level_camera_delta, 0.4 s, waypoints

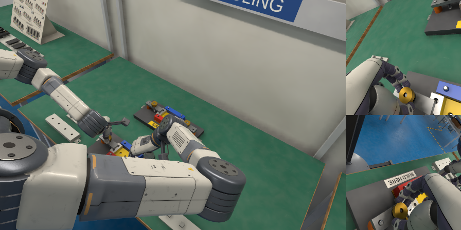R -82 751 497, 0 100 -1, -100 0 9, 25, tips 15 26 125, 24 66 126, 6 66 126, -10 40 66, -21 39 60. L -236 753 620, 0 100 0, 18 0 -98, 26, tips 15 -26 124, 24 -67 125, 6 -66 125, -10 -40 66, -22 -39 59. Base. Camera 832, 3 70 71, 100 -4 0

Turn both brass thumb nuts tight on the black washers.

R501501499500574499483t502518495i498489496m499491496r500500497l501500496 L501501501500574499483t501489497i499505498m500505498r500500497l501499498
